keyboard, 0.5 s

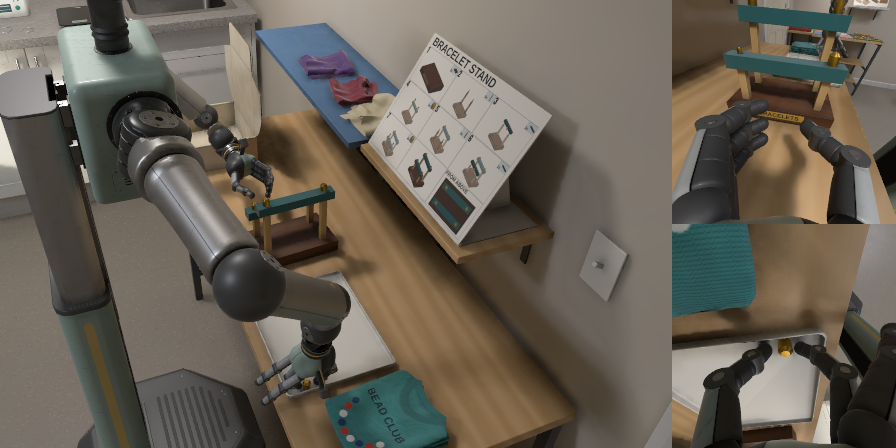R -23 1089 845, -11 98 18, -93 -3 -36, 25, tips 0 -23 145, 23 102 130, 0 20 147, -23 102 130. L -184 1023 1458, 56 26 -79, -82 0 -58, 36, tips 0 28 144, 23 -26 147, 0 -26 146, -23 -26 146. Base. Camera 1113, 2 61 79, 100 -3 0

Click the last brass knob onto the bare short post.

R> x25 thumb 0 7 -3 middle 0 -7 -2
